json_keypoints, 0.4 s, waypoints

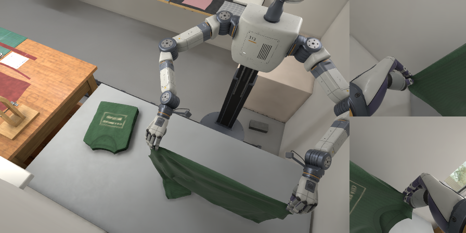R 809 -236 394, 52 4 -85, 85 7 52, 1, tips 13 37 125, 21 52 126, 2 53 127, -13 49 122, -28 49 109. L 789 368 394, 51 -1 -86, -86 1 -51, 0, tips 17 -38 125, 22 -52 126, 9 -52 126, -13 -47 122, -28 -49 109. Base. Camera 1159 -1 1299, -50 -22 -84, -45 89 4
{"right": {"points": [746.9, -240.6, 496.6, 800.1, -236.6, 388.6, 817.9, -235.2, 399.4], "thumb": [12.9, 36.7, 124.7], "index": [20.9, 52.4, 126.3], "middle": [1.6, 52.8, 126.5], "ring": [-12.8, 48.9, 122.3], "little": [-27.6, 48.6, 109.5]}, "left": {"points": [727.3, 369.4, 496.8, 780.4, 367.8, 388.7, 797.5, 367.6, 399.0], "thumb": [17.3, -37.9, 125.2], "index": [21.6, -51.9, 126.1], "middle": [8.6, -51.6, 126.2], "ring": [-12.6, -46.9, 121.5], "little": [-27.9, -49.2, 109.1]}, "base": [0.0, 0.0, 0.000]}

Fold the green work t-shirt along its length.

{"right": {"points": [710.5, -241.6, 463.8, 758.5, -238.1, 353.4, 776.1, -236.7, 362.8], "thumb": [21.1, 79.3, 100.3], "index": [18.2, 26.9, 113.9], "middle": [4.5, 39.6, 119.1], "ring": [-12.2, 47.2, 121.1]}, "left": {"points": [689.7, 367.1, 463.9, 737.4, 365.9, 353.4, 755.0, 365.7, 362.8], "thumb": [21.2, -80.7, 100.4], "index": [18.1, -24.9, 112.1], "middle": [4.7, -37.9, 118.4], "ring": [-12.6, -46.9, 121.1]}, "base": [-0.1, 0.1, 0.001]}
